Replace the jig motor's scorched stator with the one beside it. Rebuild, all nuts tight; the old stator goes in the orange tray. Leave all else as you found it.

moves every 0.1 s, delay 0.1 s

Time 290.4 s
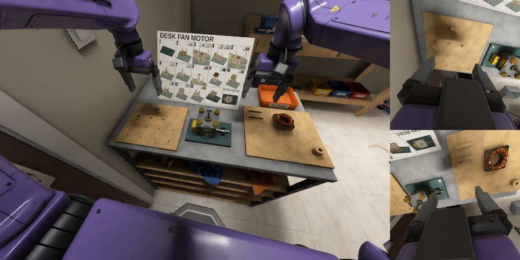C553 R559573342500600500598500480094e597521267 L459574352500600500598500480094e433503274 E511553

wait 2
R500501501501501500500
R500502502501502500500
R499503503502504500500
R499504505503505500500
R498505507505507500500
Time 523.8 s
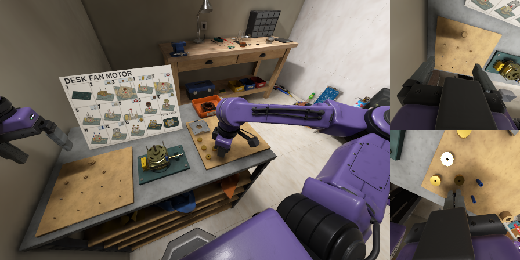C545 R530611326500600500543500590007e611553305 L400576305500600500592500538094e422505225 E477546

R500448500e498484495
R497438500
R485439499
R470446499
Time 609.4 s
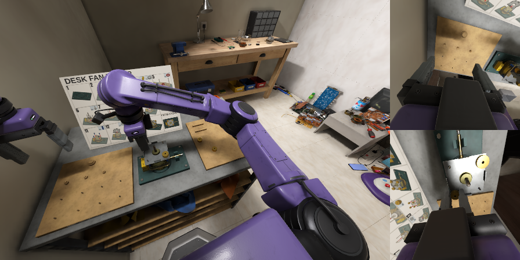C545 R459592324500600500523500403021e538564329 L400576305500600500592500538094e422505225 E477546

R500500499500582500500e508467494
R500500499500582500500
R500500499500582500500e506466490
R500500499499581500500
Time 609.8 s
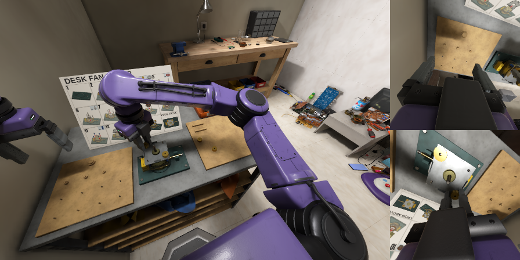C545 R459592324500600500438500421021e541553328 L400576305500600500592500538094e422505225 E477546

R500500499499581500500e503466487
R500500499499581500500
R500500499499582499500e501467484
R500500499500582499500
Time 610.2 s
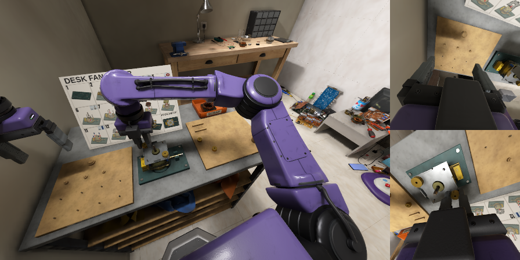C545 R459592324500600500400500498021e543542324 L400576305500600500592500539094e422505225 E477546

R499500499500582499500e498469480
R499500499500582499500
R499500499500582500500e495471476
R499500499500582500500
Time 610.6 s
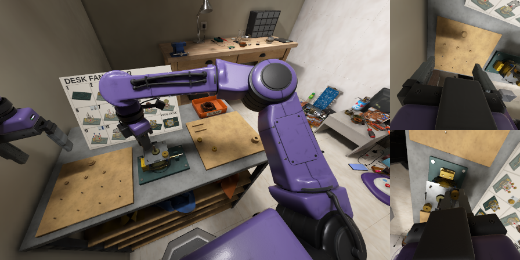C545 R459592324500600500436500577021e542532318 L400576305500600500592500538094e422505225 E477546

R499500499500582500500e493473473
R499500499500581500500
R499500499500581500500
R499500500500582500500e488477468
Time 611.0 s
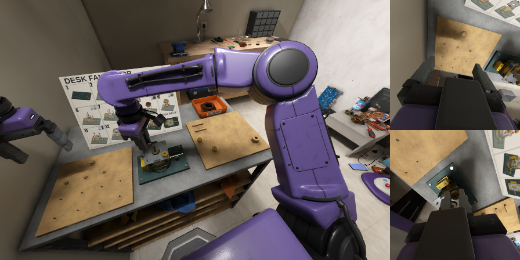C545 R459592324500600500519500598021e540523310 L400576305500600500592500539094e422505225 E477546

R499500500500582500500
R499500500500582500500
R499500500500582500500e483483465
R499500500501582499500
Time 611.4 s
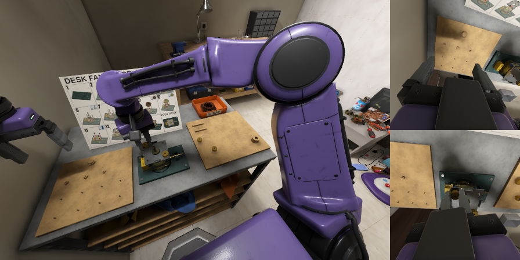C545 R459592324500600499588500547021e536516300 L400576305500600500592500538094e422505226 E477546

R499500500501582499500e482489466
R500500501501581499500e486493474
R500500501501581500500e491496483
R500500500500581500500
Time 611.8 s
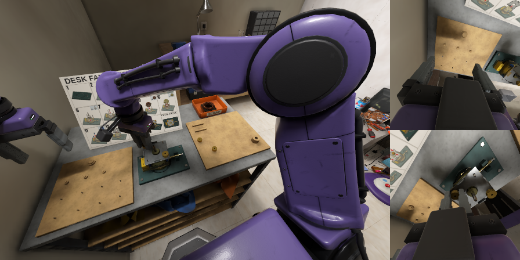C545 R459592323500600500592500461021e531512289 L400576305500600500592500538094e422505226 E477546

R500500500500582500500e486497476
R500500500500578500500
R500500500500557499500
R500500500500533499500
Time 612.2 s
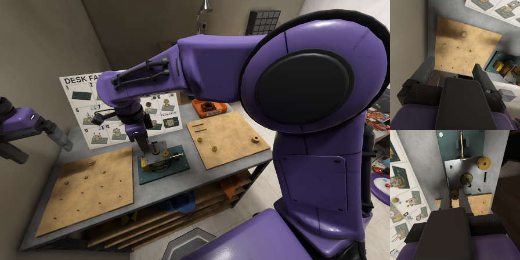C545 R459592324500600500528500404021e527511282 L400576305500600500592500538094e422505225 E477546

hold
hold
hold
hold
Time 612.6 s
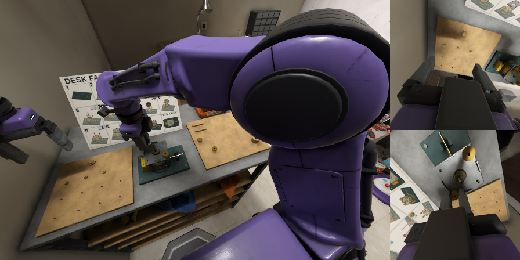C545 R459592324500600500500500400021e525511279 L400576305500600500592500538094e422505225 E477546

R500500500500495500510
R501500500500486500500
R501500500500465500500
R501500500500445500500e515501524
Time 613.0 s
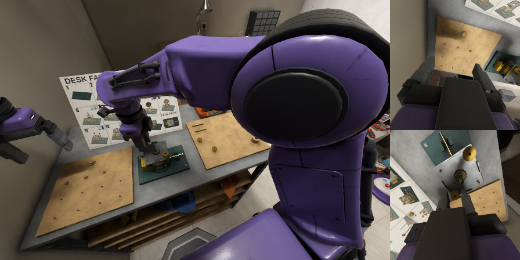C545 R459592324500600500502500400031e525511280 L400576305500600500592500538094e422505225 E477546

R500500500500430500500
R500499500500423500500
R500499500500421500500e520508536
R500499500500420500500
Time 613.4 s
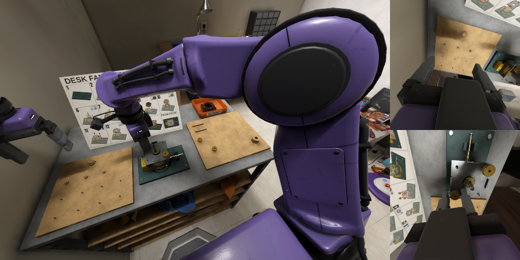C545 R459593323500600500556500417031e530512287 L400576305500600500592500538094e422505225 E477546

R500500500500420500500
R500500501500420500500e517517536
R500500501500420500500
R500500501499420500500
